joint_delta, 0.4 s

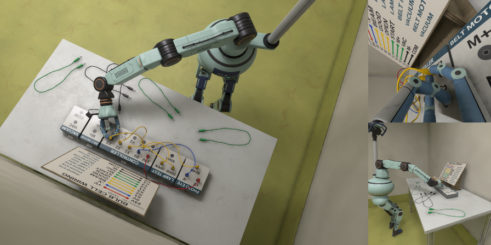R joints 62 82 35 86 73 73, 513 -558 80, 91 24 -32, -35 9 -93, 17, tips 0 28 100, 13 1 142, -7 4 142. Torso joints 269. Base. Camera 871 -331 1531, -31 8 -95, -9 99 11

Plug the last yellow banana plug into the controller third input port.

R499520476499500505485t500500499i491501496m508498495 B500500500
